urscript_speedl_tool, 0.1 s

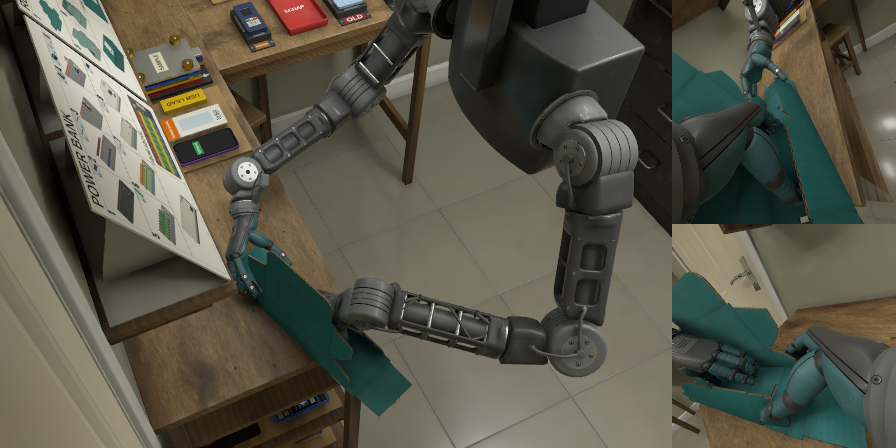R -135 1274 827, 63 53 -57, -67 1 -74, 82, tips 19 -3 124, 21 93 127, 4 93 125, -12 94 122. L -29 1295 719, -11 99 -10, 78 2 -63, 96, tips 15 11 122, 21 -107 124, 4 -107 125, -13 -108 121. Base. Camera 2110, 0 80 60, 100 0 0

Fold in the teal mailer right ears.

speedl(in_tool([-0.007, 0.001, 0.000, 0.08, 0.09, -0.07]), a=5) # right
rq_move(32) # right
set_thumb([0.001, 0.024, -0.001]) # right
set_index([0.000, 0.000, 0.000]) # right
set_middle([0.000, -0.012, 0.000]) # right
set_ring([0.000, -0.019, 0.001]) # right
speedl(in_tool([0.000, 0.000, 0.000, 0.00, 0.00, 0.00]), a=5) # left
rq_move(0) # left
set_thumb([0.000, 0.000, 0.000]) # left
set_index([0.000, 0.000, 0.000]) # left
set_middle([-0.004, 0.014, -0.003]) # left
set_ring([0.000, 0.000, 0.000]) # left
set_base([0.000, 0.000, 0.00])
